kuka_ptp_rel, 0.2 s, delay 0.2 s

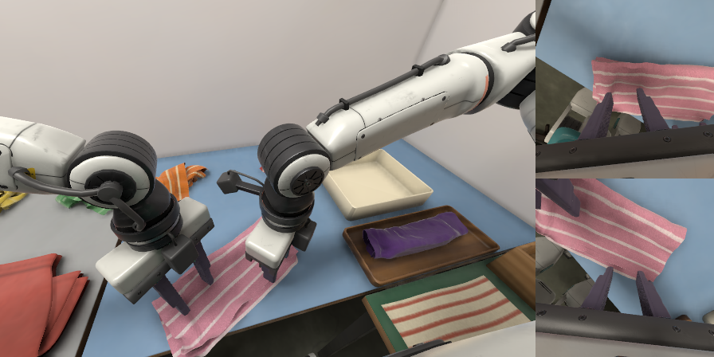R joints 114 30 -107 130 101 -73 51, 313 -84 58, 4 2 -100, 70 -71 2, 44. L joints 125 24 -119 123 -60 62 125, 302 71 62, -11 -4 -99, 68 -73 -5, 45. Torso joints 222. Base. Head -15 42. Camera 150 -22 438, 72 -19 -67, -26 -97 0

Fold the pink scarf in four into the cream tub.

R: PTP_REL {A1 0.27, A2 -3.96, A3 0.88, A4 0.59, A5 -0.53, A6 1.10, A7 9.92}
L: PTP_REL {A1 -3.14, A2 -2.59, A3 1.30, A4 -7.39, A5 0.36, A6 2.29, A7 -7.99}
